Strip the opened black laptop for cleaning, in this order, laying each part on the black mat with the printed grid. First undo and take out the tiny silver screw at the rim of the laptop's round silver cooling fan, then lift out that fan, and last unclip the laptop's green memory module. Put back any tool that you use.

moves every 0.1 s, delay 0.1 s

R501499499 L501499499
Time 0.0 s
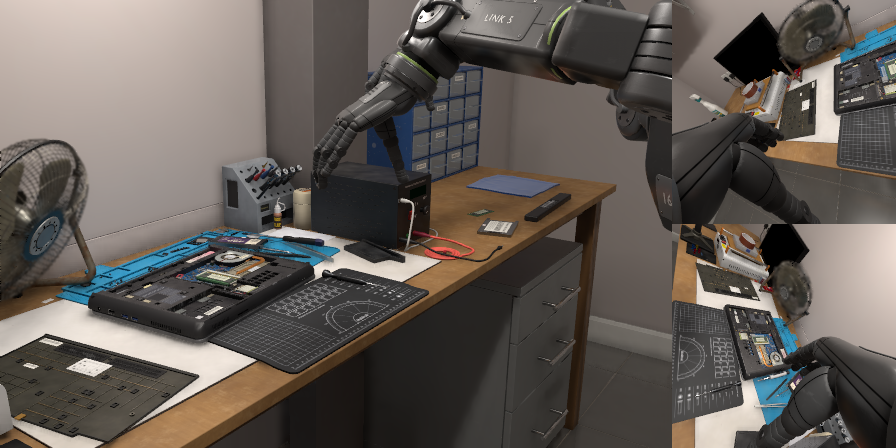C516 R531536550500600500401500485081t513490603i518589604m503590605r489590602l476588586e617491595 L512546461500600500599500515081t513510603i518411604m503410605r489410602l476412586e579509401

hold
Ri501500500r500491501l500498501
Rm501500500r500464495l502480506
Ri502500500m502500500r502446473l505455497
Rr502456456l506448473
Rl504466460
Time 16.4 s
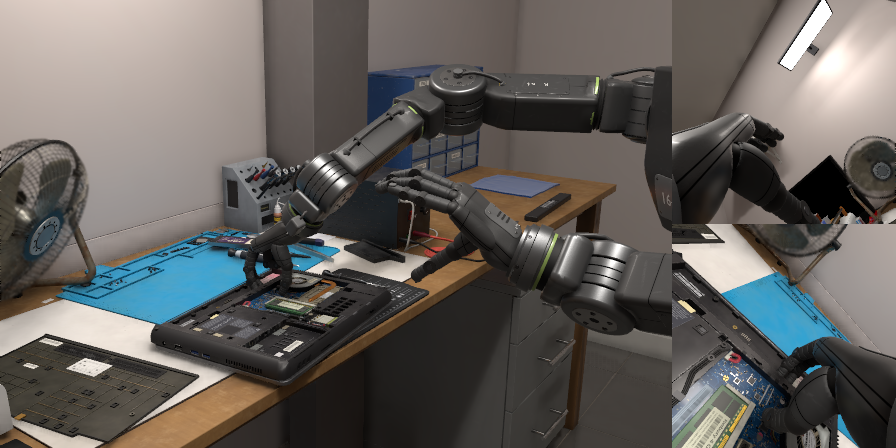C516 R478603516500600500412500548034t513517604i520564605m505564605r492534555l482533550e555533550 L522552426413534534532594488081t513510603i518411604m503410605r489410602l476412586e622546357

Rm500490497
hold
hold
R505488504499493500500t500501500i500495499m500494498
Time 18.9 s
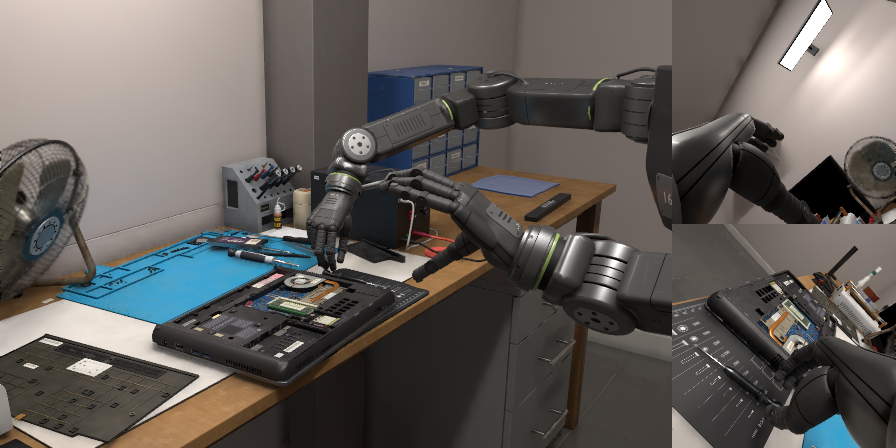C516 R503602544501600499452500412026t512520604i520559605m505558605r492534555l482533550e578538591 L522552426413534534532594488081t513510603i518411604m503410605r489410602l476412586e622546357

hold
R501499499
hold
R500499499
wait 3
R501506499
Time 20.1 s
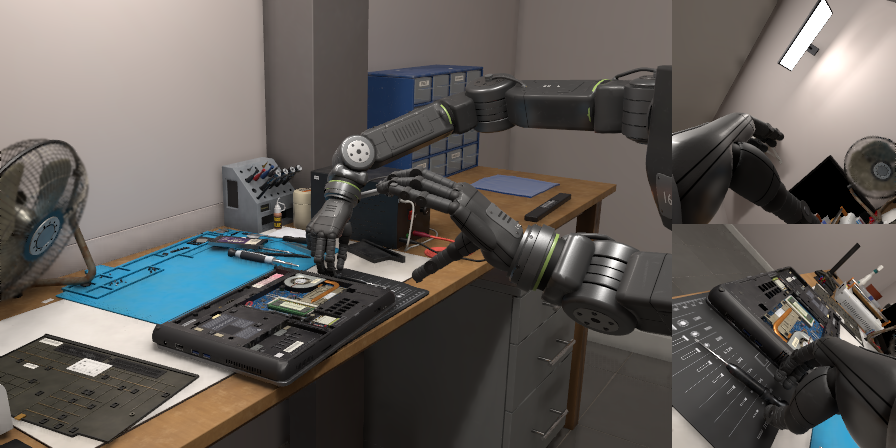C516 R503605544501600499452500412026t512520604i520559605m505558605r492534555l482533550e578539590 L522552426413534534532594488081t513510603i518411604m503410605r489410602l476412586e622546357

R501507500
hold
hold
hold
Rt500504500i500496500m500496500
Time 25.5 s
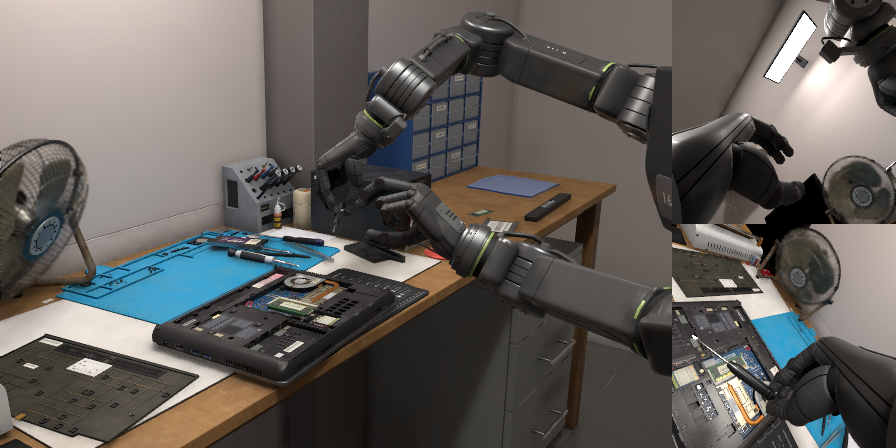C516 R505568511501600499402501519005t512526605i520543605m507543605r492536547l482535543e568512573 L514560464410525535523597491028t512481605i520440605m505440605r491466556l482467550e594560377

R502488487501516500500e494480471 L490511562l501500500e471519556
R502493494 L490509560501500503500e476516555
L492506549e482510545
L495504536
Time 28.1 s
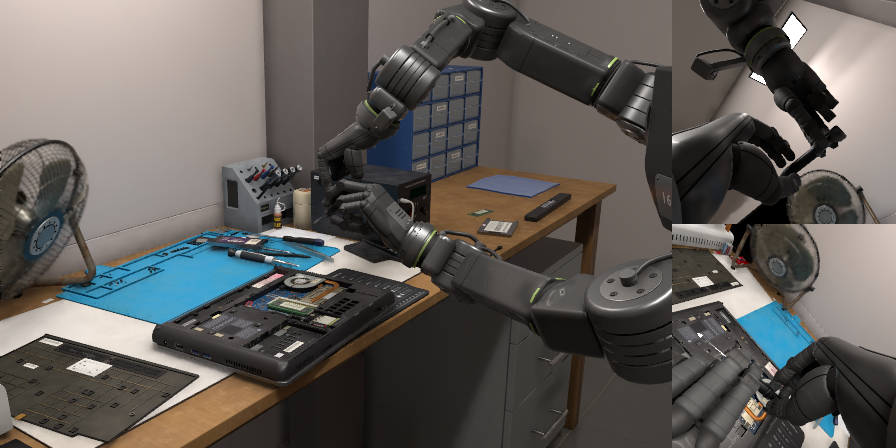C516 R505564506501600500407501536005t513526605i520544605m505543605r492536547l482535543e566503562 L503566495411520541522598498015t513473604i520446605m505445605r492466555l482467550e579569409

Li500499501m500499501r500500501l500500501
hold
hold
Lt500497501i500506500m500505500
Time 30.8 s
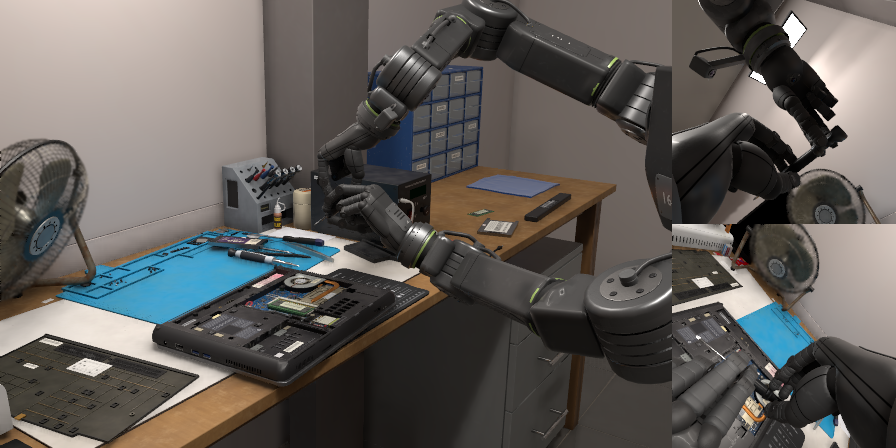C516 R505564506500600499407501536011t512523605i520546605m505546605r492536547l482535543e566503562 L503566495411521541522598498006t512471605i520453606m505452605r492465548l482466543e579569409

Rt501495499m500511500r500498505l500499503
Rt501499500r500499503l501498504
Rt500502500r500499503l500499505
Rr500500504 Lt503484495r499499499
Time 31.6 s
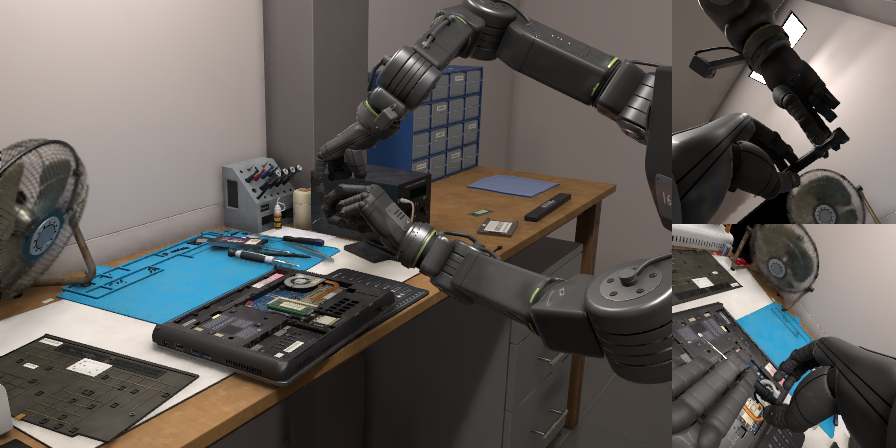C516 R505564506500600499407501536026t513520605i520558605m505558605r492534554l482532549e566503562 L503566495411520541522598498006t512471605i520453606m506452605r491464547l482465542e579569409

R501485500e505486495 L501499500502500499500
R501475500e508479493 L500502501511500495500
R501469499e511476491 L499505502521500490500t504484494
R498473497500501500500e507481488 L499508503529500487500
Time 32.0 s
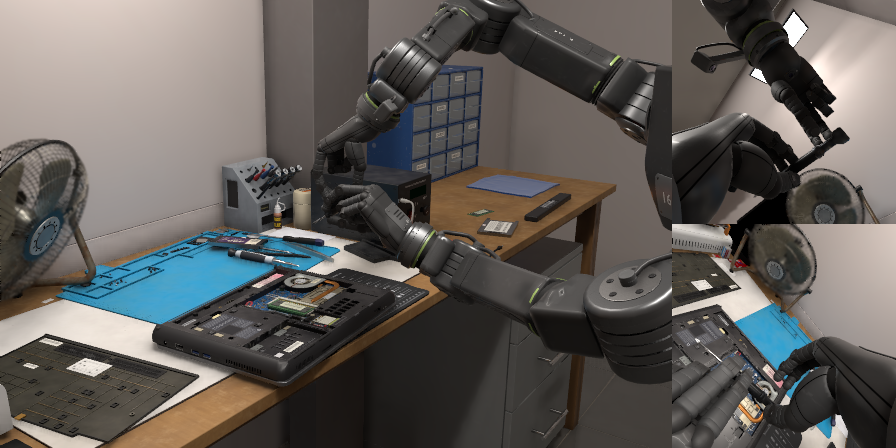C516 R505561506500600499407501537026t513520605i520558605m505558605r492534555l482532550e567500561 L503566495411521541523597502006t512471605i520453606m506452605r491464547l482465542e580570409

R495482495500502500500 L498508504532500485500
R492490493500503500500 L498509504533500485500e507518522
R491494492500504500500 L498509504534500484500
R492495492500504500500 L498509504534500484500
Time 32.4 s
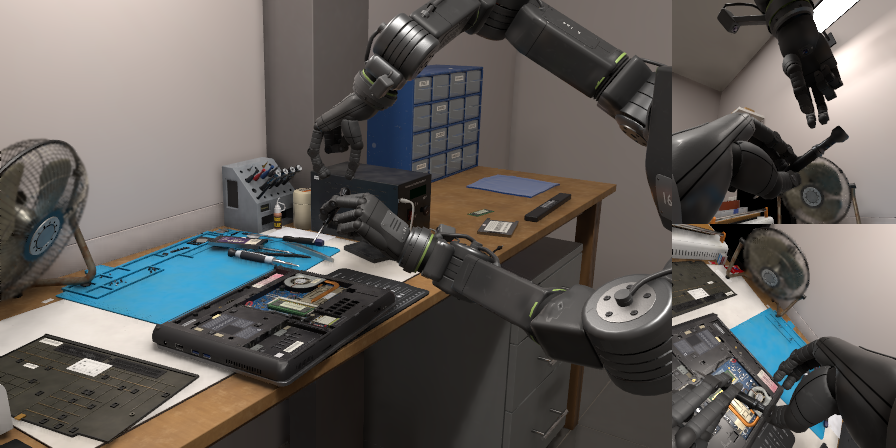C516 R503554505501600499408501538026t513520605i520558605m505558605r492534555l482532550e569495558 L502569496415519549538586534006t513470605i520453606m506452605r491464547l482465542e582576416

R492495492500504500500 L498509503534500484500
R492495493500504500500e495499484 L498509503533500485500
R492496493e496498483 L499509504533500485500
R494500495500502500500e498496485 L499509504533500485500
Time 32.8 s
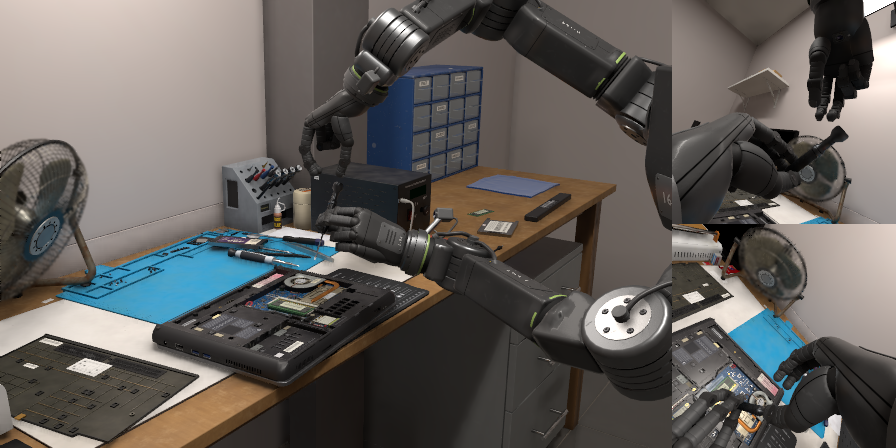C516 R500552503501600499409501542026t513520605i520558605m505558605r492534555l482532550e567494553 L501572498418513555551559562006t513470605i520453606m506452605r491464547l482465542e585582423

R498504496e499497489 L498510504534500484500
R500507499500501501500 L498510504534500484500e504505516
R501506499 L498509504532500485500e497496510
R501504500 L499506502522500489500e494493504
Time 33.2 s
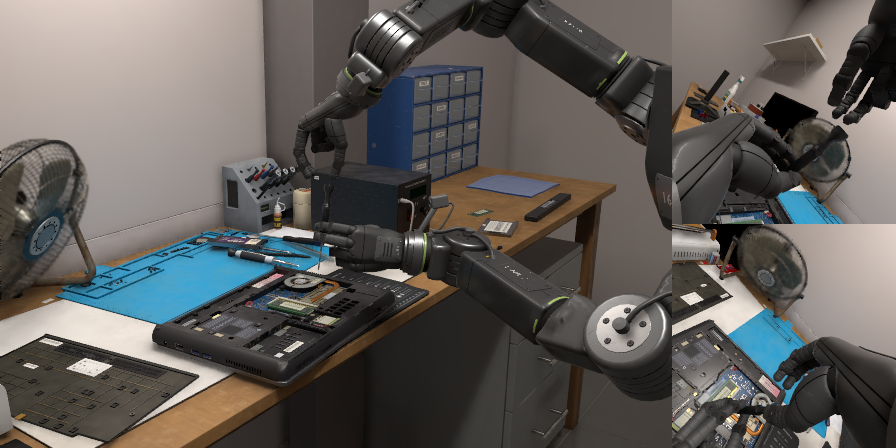C516 R499553501501600499410501544026t513520605i520558605m505558605r492534555l482532550e567493549 L500576500420504559559521578006t513470605i521452606m506452605r491464547l482465542e587586429

Le495494502
L501500500504500498500
hold
hold
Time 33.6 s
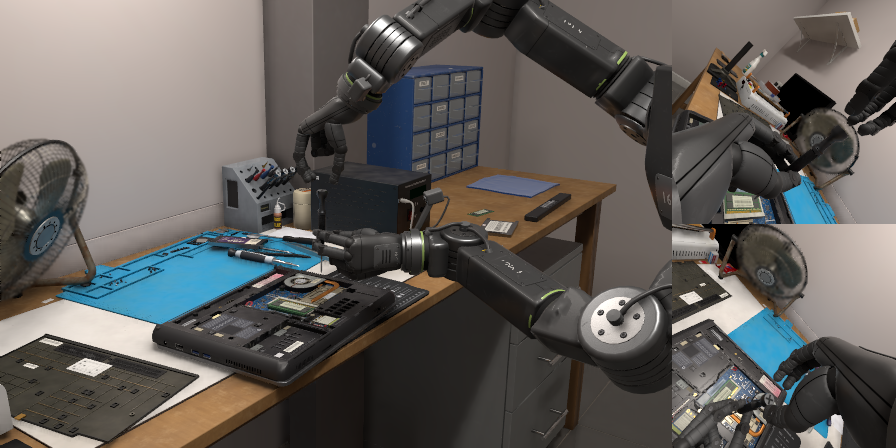C516 R499555501501600499410501544026t513520605i520558605m505558605r492534555l482532550e567493549 L499577500420500560560500580006t513470605i521452606m506452605r491464547l482465542e586584430

hold
R503505499499500502500t500503500i499499500m500499500
R505511498499500504500t501508498i499496499m500497499r500500499l501501499
R505514498499500504500t500503500i500499500m500499500r500499500l501500500
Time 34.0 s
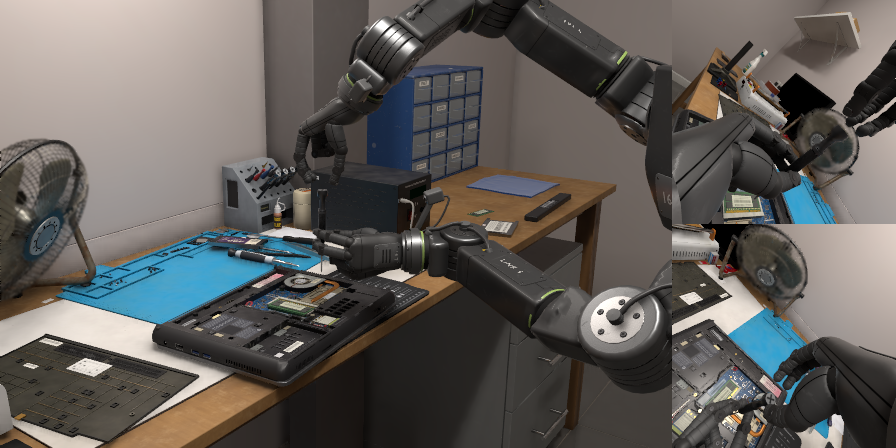C516 R499556501499600498410500544022t513523604i520557605m505557605r492534555l482533550e567493550 L499577500420500560560500580006t513470605i521452606m506452605r491464547l482465542e586584430

R503513499t500507498i500496499m500496499r500500499l500500499
Rt500499500i500501500m500499500r500500501l500500501
Rt500497500i500500501
Rt500496501i500501501m500501501
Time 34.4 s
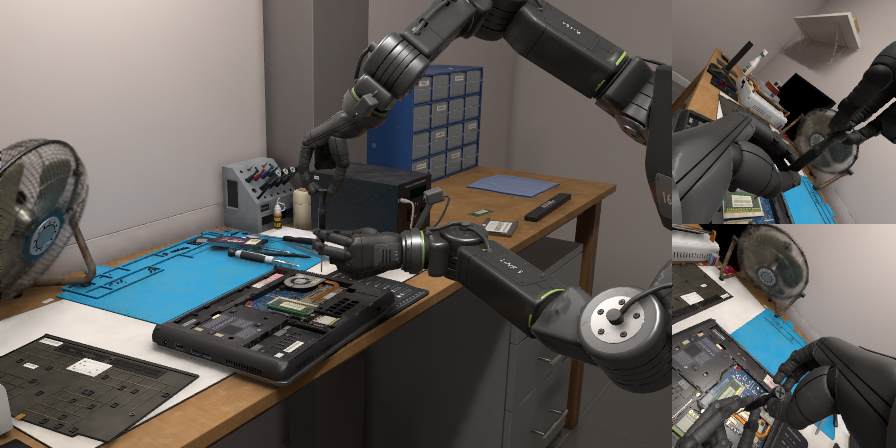C516 R499559501497600498410498544016t513526603i520555605m505555605r492534555l482533550e567494550 L499577500420500560560500580006t513470605i521452606m506452605r491464547l482465542e586584430

hold
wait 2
Rt500505501i500494500m500494500
hold
Rt500505500i500493500m500494500
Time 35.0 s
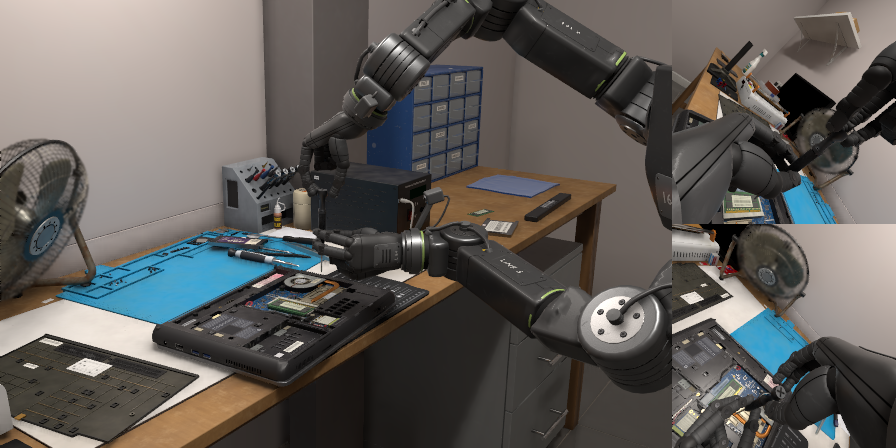C516 R499560501497600498410498544013t513526605i520552606m505552606r492534556l482533551e566494550 L499577500420500560560500580006t513470605i521452606m506452605r491464547l482465542e586584430

Rt500505499i500497499m500497499
Rt501515495i499492497m500493497r500500498l500500498
Rt502522491i498489496m500490495 Lt503485494i497510496m499507496
Rt502522491i498489496m499489495r500500497l501500498
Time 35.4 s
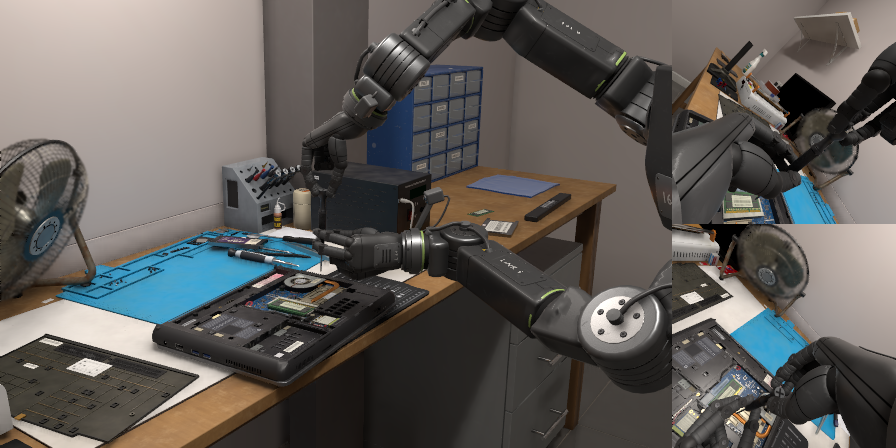C516 R499560501497600498410498544007t513529604i520549605m505550605r492534555l482533550e566494550 L499577500420500560560500580006t513470605i521452606m506452605r491464547l482465542e586584430

Ri498489496l501500498
Rm499488494r500500498 L501500499
Rt502519492m500491495r500500498l500500498
Rt501517493i497490496m501492496r500500498l500500498
Rt501515495i497491497m501493497r500500498
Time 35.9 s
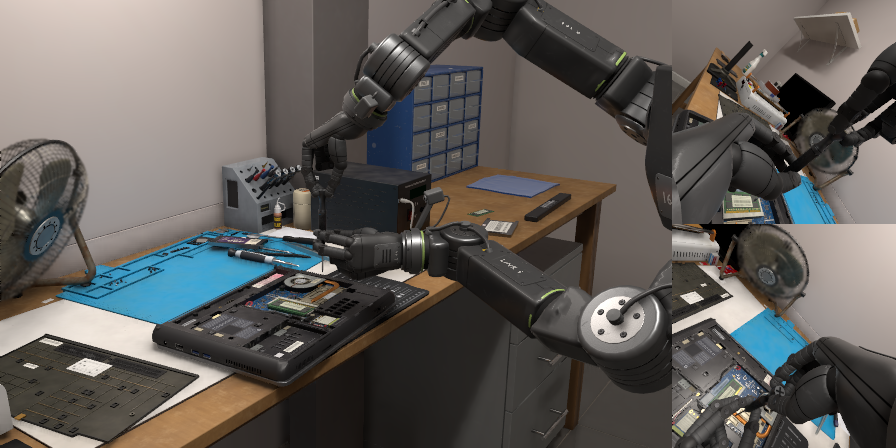C516 R499560501497600498410498544005t513531604i521548605m504548605r492534552l483533547e566495550 L499577500420500560560500580006t513471604i519453606m505452604r491464547l482465542e586584430

Rt501514495m501494497r500500498l500500498
Rt500513495i498492497r500500498
Rt500511496i498493497m500495497r500501498l500501498
R502498498t500510497i498494498m500495498
Rt500509497i498493498
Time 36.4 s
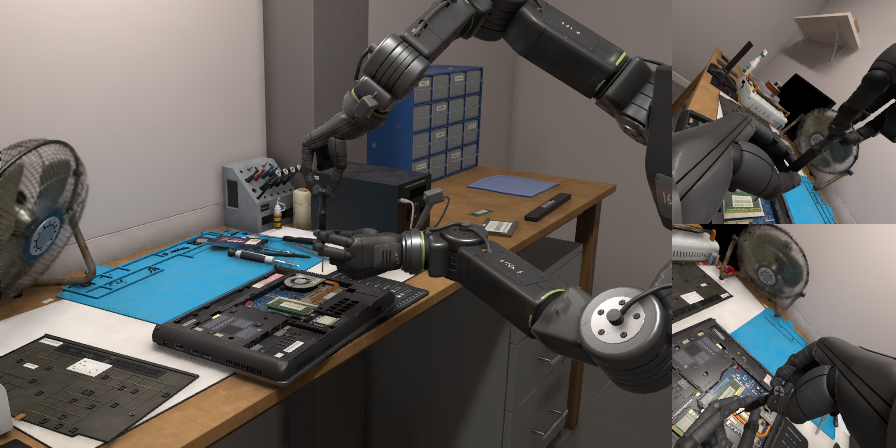C516 R499560501497600498410498544006t513530604i520549606m505549605r492534549l482533544e566495550 L499577500420500560560500580006t513471604i519453606m505452604r491464547l482465542e586584430

Rt500513495i498491497m500494497r499501499l500501499
hold
hold
Rt501520492i498488495m499490495r500501500
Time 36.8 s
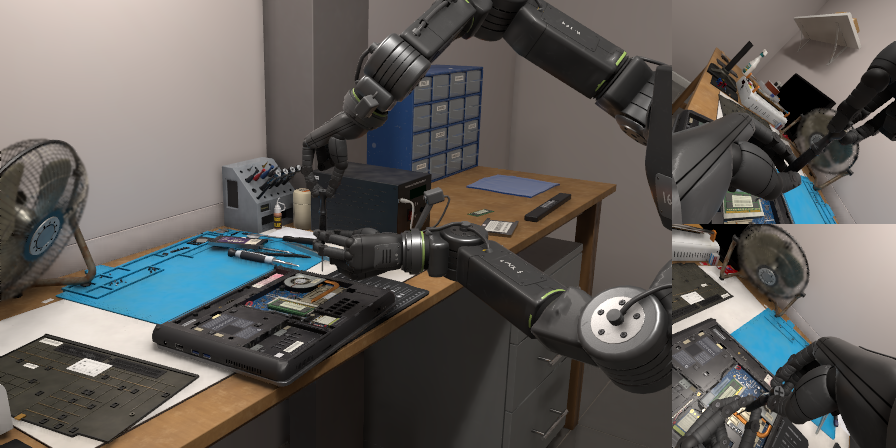C516 R499560501497600498410498544007t513530604i520549606m505549605r491535547l482535543e566494550 L500577500420500560560500580006t513471604i519453606m505452604r491464547l482465542e586584430

Rt503529485i497483492m499486492 Lt502485495
Rt503530484i496483492m499485492
Rt504530484i495483492m500484492
Rm502482490r500500499
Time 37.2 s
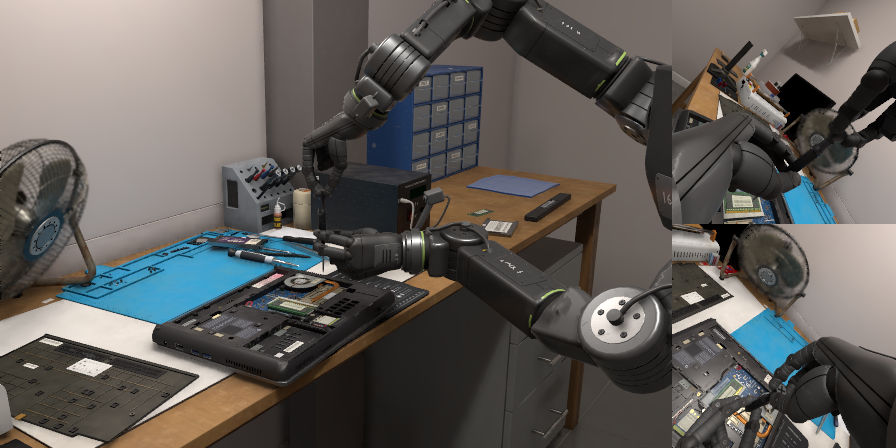C516 R499560501497600498410498544002t512534603i519547605m501550605r491536548l482535543e566494550 L500577500420500560560500580006t513471604i519453606m505452604r491464547l482465542e586584430

Rt505522489i500486494m504481490
Rt505523486i501488494 Li500507498
Rt504519490i501489495m500493496
Rt500493504i502502502m501506503r500498508l501498507
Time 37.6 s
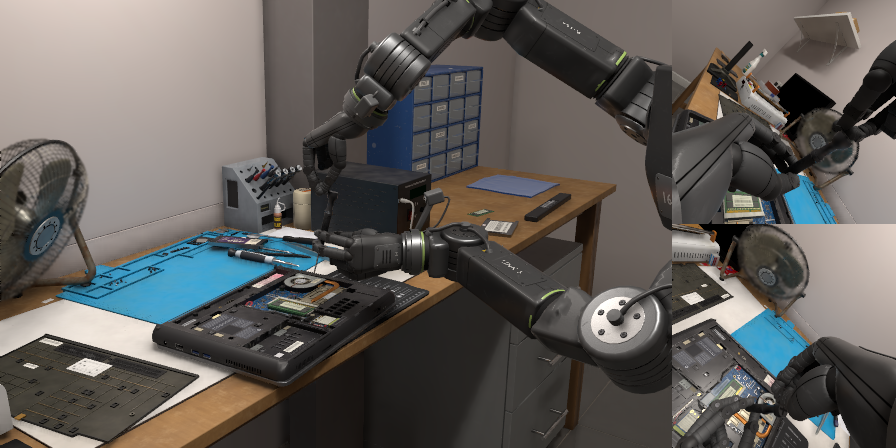C516 R499559501497600498410498544000t512540601i516545604m504542602r492536547l482535543e567494550 L500577500420500560560500580006t511471604i520454605m505451605r491464547l482465542e586585430

Rt501496504i505499501r500498509
Rt500497503i502497501
Rt501504498i500497498m500497499r500500502l500500502
R501497499t502515493i498492496m500490496r500500498l500500498
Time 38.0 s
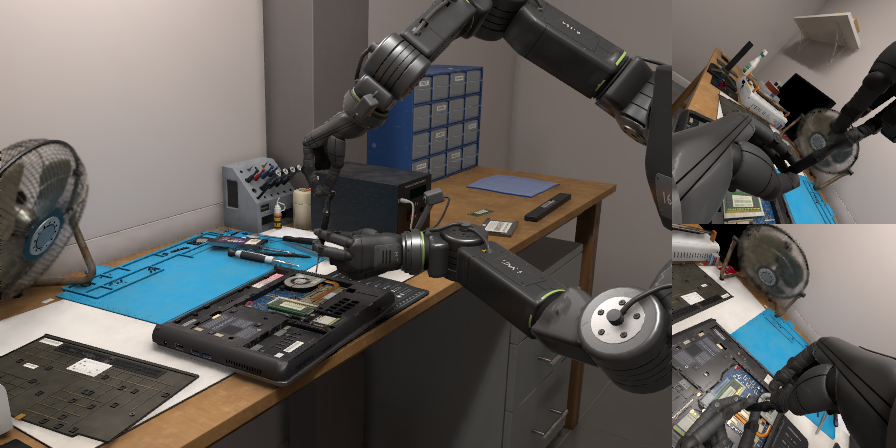C516 R499559501497600498410498544000t513536604i520545606m505548605r492534555l482533550e567494550 L499577500420500560560500580006t512471605i521454606m505451605r491464547l482465542e586585430

R501492499i498492496
R503490501500500501500r500500497 Lt505484495i498507497
R508498506498500504500t502514494i498492497m499492497r500500498l501500498
R512507509497500506500m498493497r500500498
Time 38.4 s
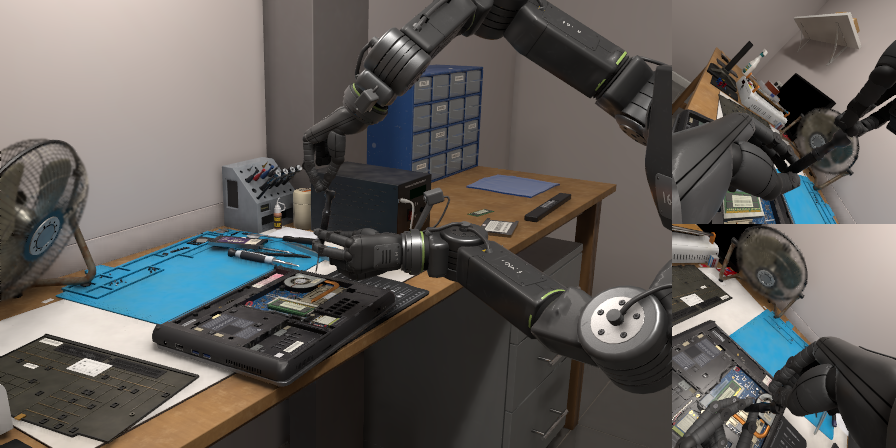C516 R500557501496600498410498544000t513539603i520543605m506544604r492534553l482533547e567494550 L499577500420500560560500580006t512471605i521454606m505451605r491464547l482465542e586585430

R511509508r500500498l501501498
Rt502516492i497491496m499492495r500500498l500500498
Rt502516492i496490496r500500498l500500498
Rt502516491m500491495r500500498l500500498 Lt508484494
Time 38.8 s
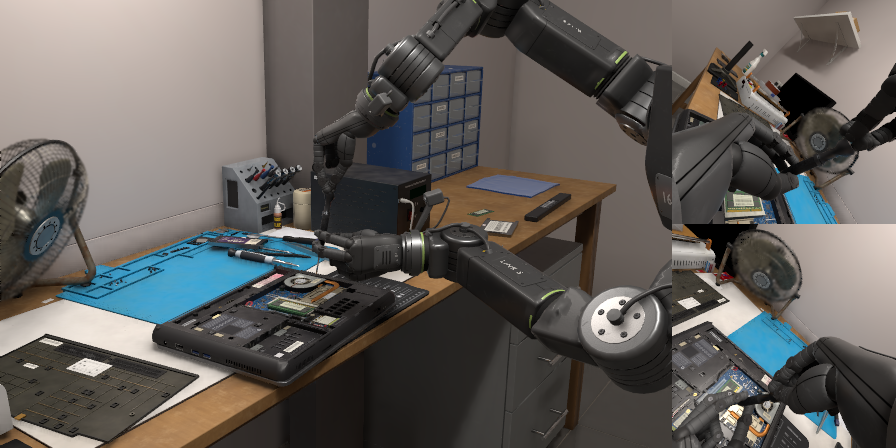C516 R502559504491599495411494545000t514542602i520544605m506542604r492534550l483533545e569493555 L499578500420500560560500580006t510471605i520455605m505451605r491464547l482465542e586585430

Rt502517491i496488495r500501498l500501499
Ri497486494m497493496r500501499
Rt501515492i499490496m498495497
Rt500499500i501506501m497490489r500500501
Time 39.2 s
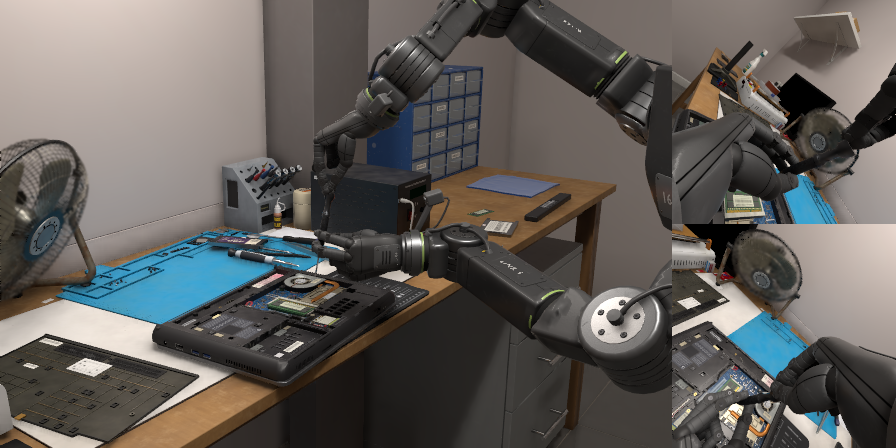C516 R502559504491599495411494545000t513542602i518546606m505542604r492534548l482534544e569493555 L499578500420500560560500580006t510471604i520455605m505450605r491464547l482465542e586585430

Rt500475505i500525502m499488475r500500502l500500501 Lt510484494i498507497m500509496
Rt498460505i496538500m499491464r500499503l500499503
Rt498454504i496532498m499493461r500500506
Rt500468498i496522496m501503483l500499505 Lt505484494i497510496m499507497
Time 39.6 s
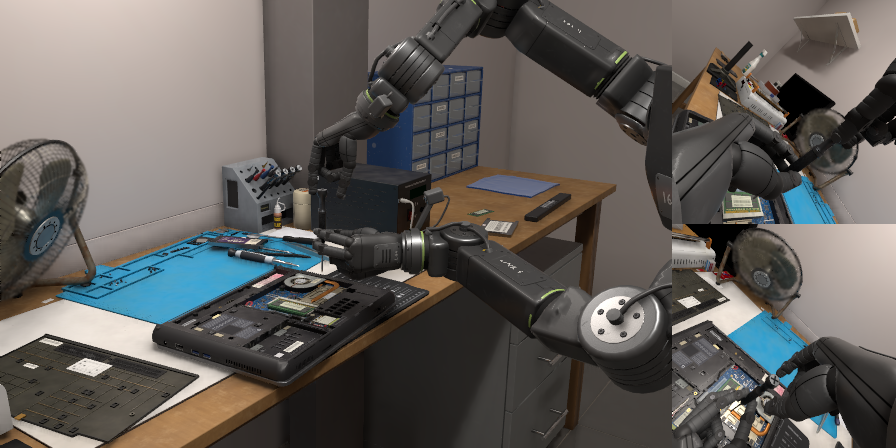C516 R502560504491600495411495545025t512516607i517575608m504532575r492534551l482533546e569494555 L499577500420500560560500580006t515471604i521453606m506453604r491464547l482465542e586584430

Rt501480496i496509497m501502495 Lt502484494m499505498
Rm501501498
Lt500484494m500503498
Rt500501500i500499500m500501498
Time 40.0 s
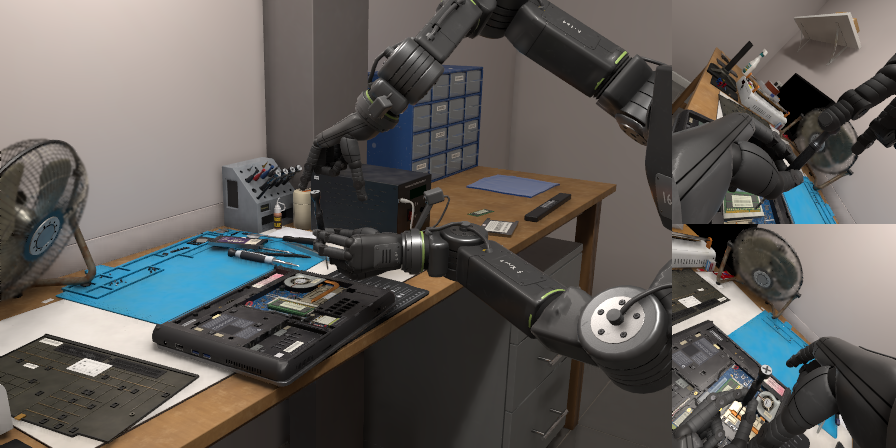C516 R502560504492600495411495545059t513490604i513588604m505536564r492534555l482533550e568494555 L499577500420500560560500580005t516471604i520452606m505454604r491464547l482465542e586584430

R502500500498500503500t500507501i500493501
R502501500495500508500t500511497i500490496
R502501500495500509500t500513491i500486489
R502500500496500506500t500512487i500488487
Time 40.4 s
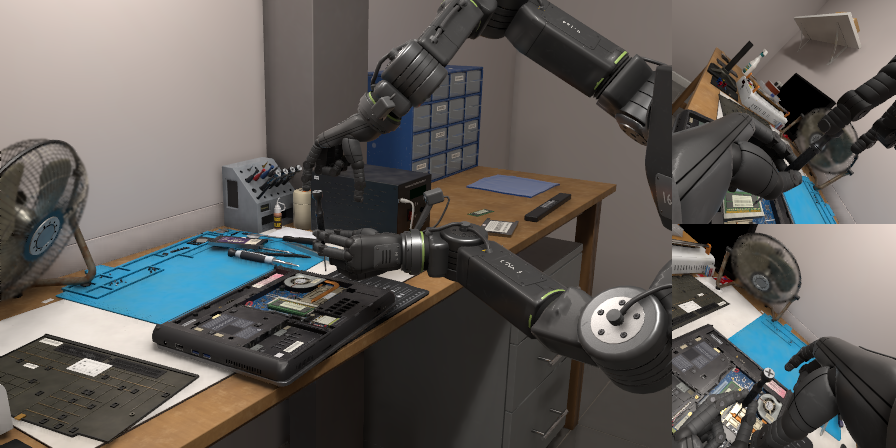C516 R502560504487599492411492545046t513499603i513578603m505536562r492534555l482533550e569494556 L499577500420500560560500580006t515470604i520452606m505453604r491464547l482465542e586585430

Rt500510489i500490490 Lt501485495m500505498
Rt500511494i501490496
Rt501511497i501491499
Rt500503499i501495499
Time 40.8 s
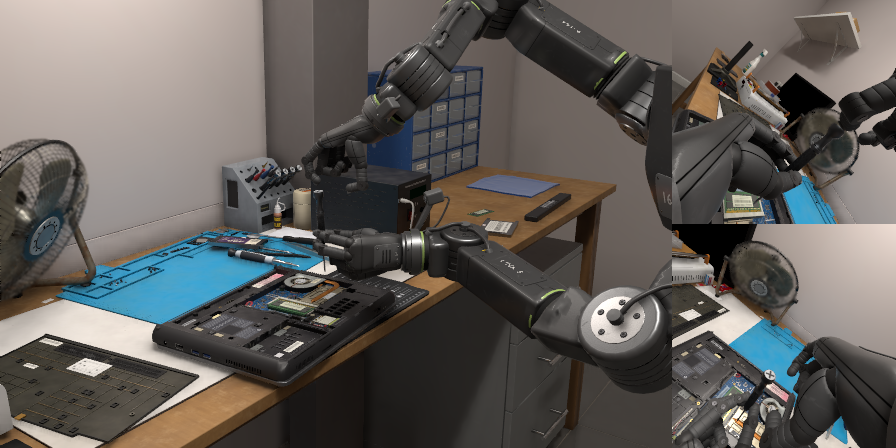C516 R502560504483598489411490545025t513513591i513564591m505536562r492534555l482533550e569494558 L499577500420500560560500580006t514471605i520452606m506453604r491464547l482465542e586585430

Rt500498500i500499500
Rt500501500i500499500
hold
Rt500504500
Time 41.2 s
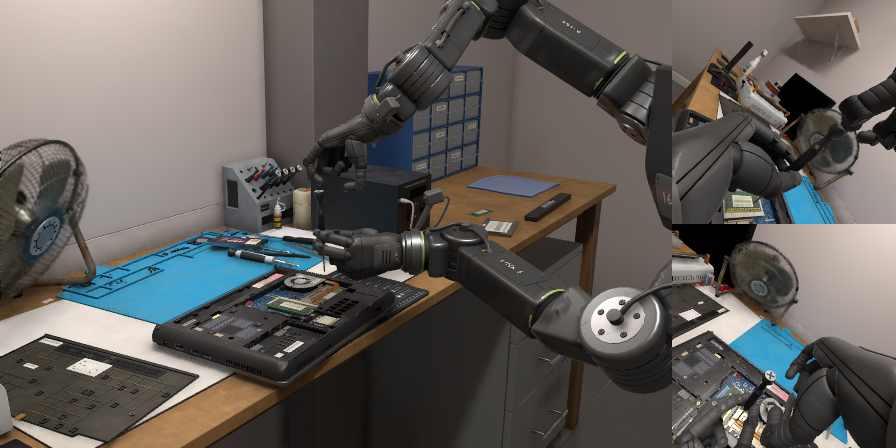C516 R502560504483598489411490545020t514516591i514561591m505536562r492534555l482533550e569494558 L499577500420500560560500580006t514471605i520452606m506453604r491464547l482465542e586585430

Rt500505499i501494499
Rt500499500i500500501
Rt501500500i500501500 Lt500485495
hold
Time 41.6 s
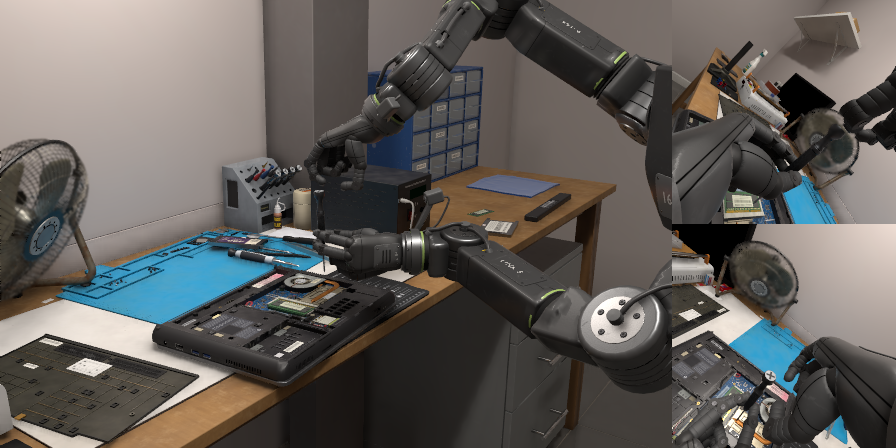C516 R502560504483598489411490545016t514519590i514558591m505536562r492534555l482533550e569494558 L499577500420500560560500580006t514471605i520452606m506453604r491464547l482465542e586585430

Rt500501500i500501500
hold
hold
hold
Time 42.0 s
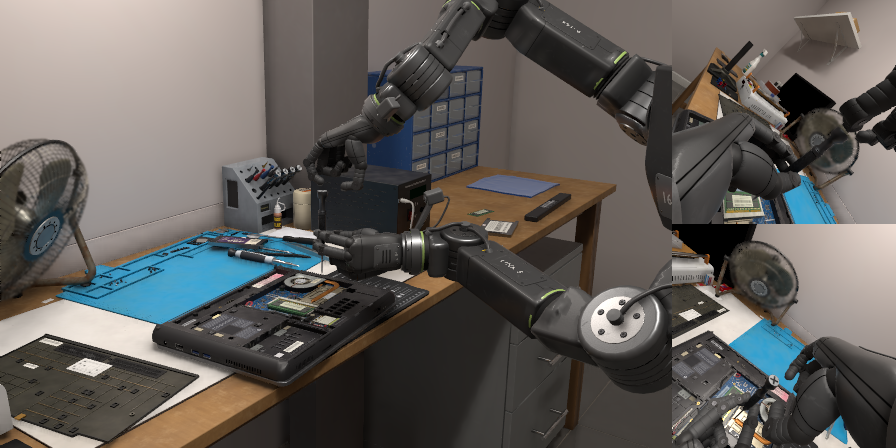C516 R502560504483598489411490545016t514519590i514560592m505536562r492534555l482533550e569494558 L499577500420500560560500580006t513471605i520453606m506452605r491464547l482465542e586585430

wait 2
R497499498502500496500t500501500i500499500
R494499497503500491500t500502499i500498499
R491499495504500488500t501509498i501492497m500500498r500500499l500500499
R491499494504500488500t500502500i500498500m500501500r500499500l501500500e491503480
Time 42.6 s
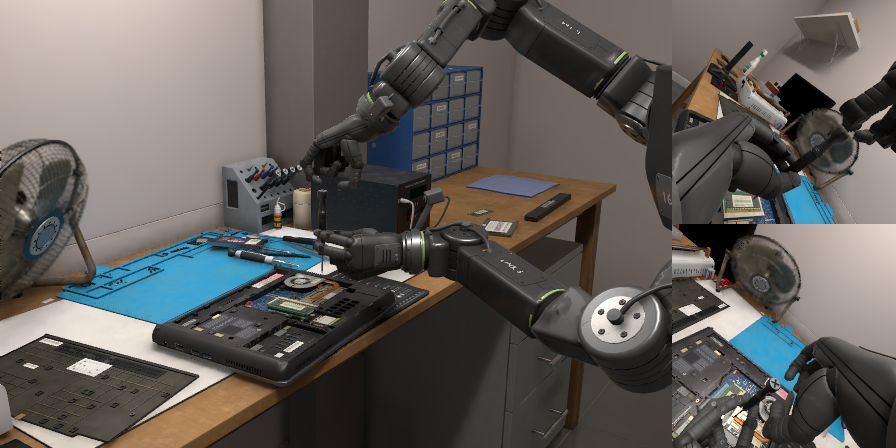C516 R501561503489599492411494545014t514521590i514558591m505536562r492534555l482533550e569494557 L500577500420500560560500580006t513471605i520453606m506452605r491464547l482465542e586584430

R494502495503500491500t501508498i501492498m500500499r500500499l500500499
R498506497t500497501i500502502m500500501r500500501l500500501
R500507499
R501506500
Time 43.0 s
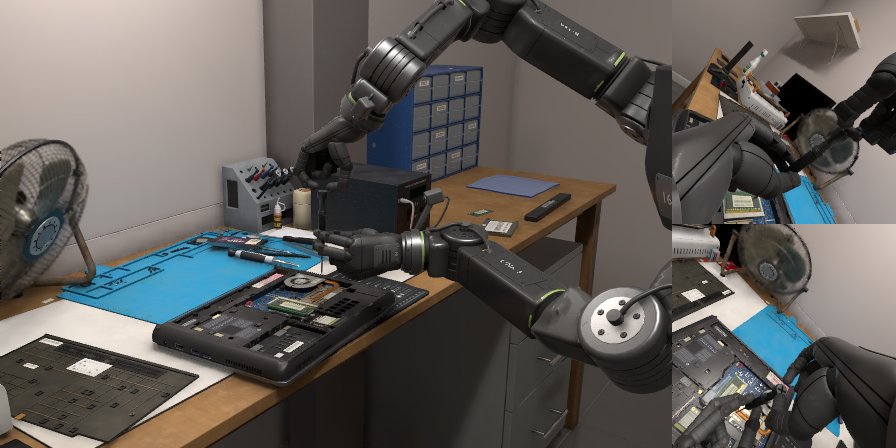C516 R499562502499600495411501545007t515525589i515554591m505536562r492534555l482533549e566495552 L499577500420500560560500580006t513471605i520453606m506452605r491464547l482465542e586584430

R501504500
hold
hold
hold
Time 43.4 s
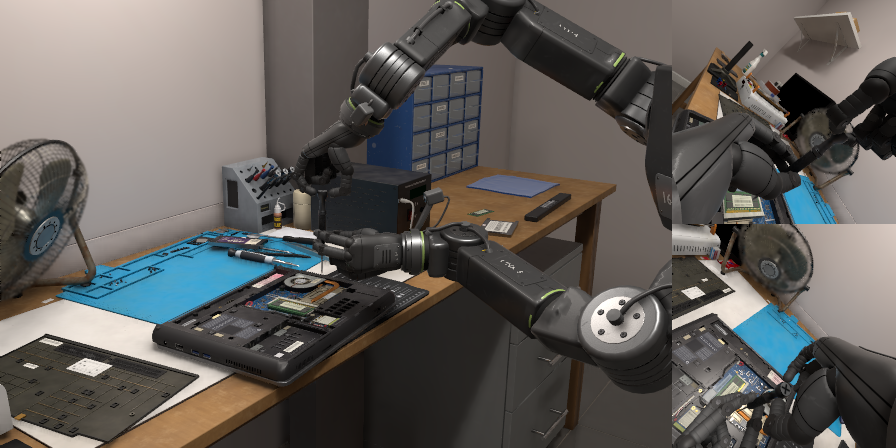C516 R499563502499600495411501545012t514522590i515556592m505536562r492534556l482533550e566496552 L499577500420500560560500580006t513471605i520453606m506452605r491464547l482465542e586585430

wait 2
R501500499t500505500i500495500
R501501499
Ri500495500
Ri501495500 Lt503484494i498509496m499505498
Ri501495500
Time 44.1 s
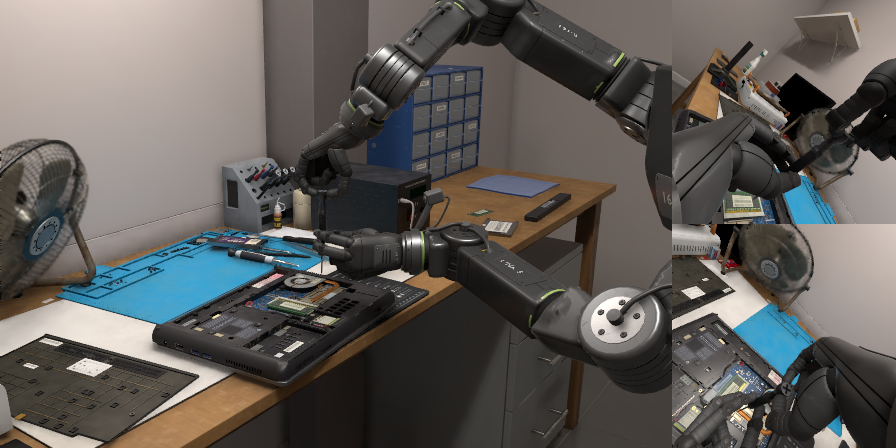C516 R499564502499600495411501545006t514526590i515552592m505536562r492534556l482533550e566496552 L499577500420500560560500580006t513471605i520453606m506452605r491464547l482465542e586584430

Rt500500499i500497498
Rt501507496i501493495m500500498r500500498l500501498
Rt501513493i502489492m500500497l501500498
Rt501513493i502488492r500500497
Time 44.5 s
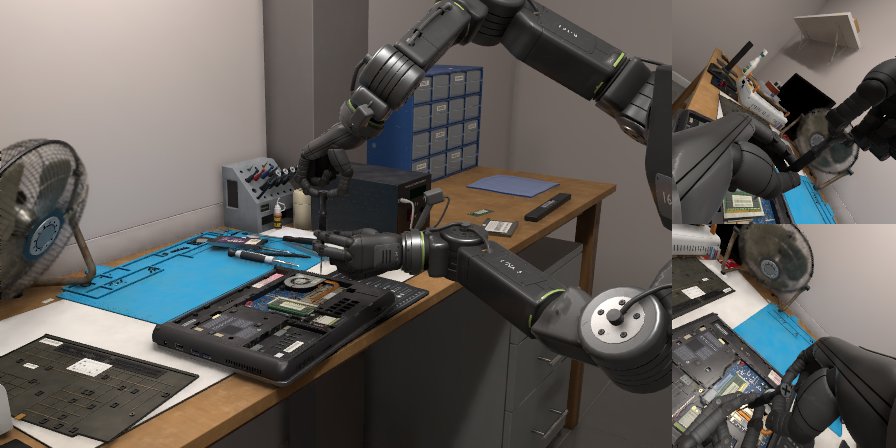C516 R499564502499600495411501545004t515526590i515549591m505536562r492534555l482533550e566497551 L499577500420500560560500580006t513471605i519453605m505452605r491464547l482465542e586585430

Rt502515493i503486493m500500497l501500498
Rm500500497r500500498
Ri500486492r500500498l500500498
Rm500500497r500500498l500500498
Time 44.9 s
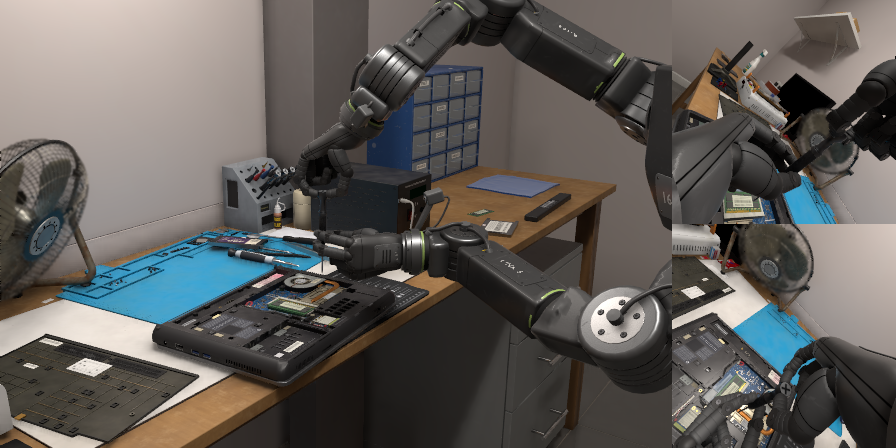C516 R499564502499600495411501545004t514527590i516549592m505537558r492534552l483533547e566496551 L499577500420500560560500580006t513471605i519453605m505452605r491464547l482465542e586585430

hold
Rm500500498r499500498l500500498
hold
R502500500m500501498r500500498l500501498
Lt502484494
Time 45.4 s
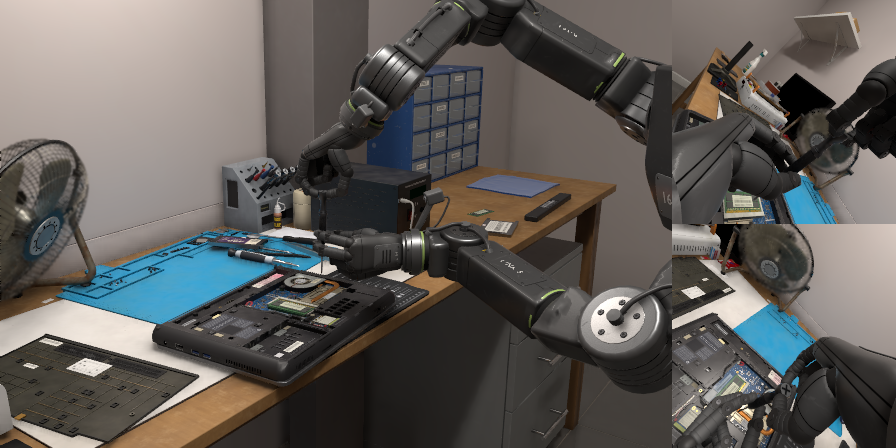C516 R499564502499600495411501545004t514527590i515549592m505537554r491534549l482533544e566496551 L499577500420500560560500580006t513471605i519453605m505452605r491464547l482465542e586585430

hold
R501500499r500501499l500501499
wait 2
R501502499 L501501499
R502508499r499501499e499510499 L501508499e500508500
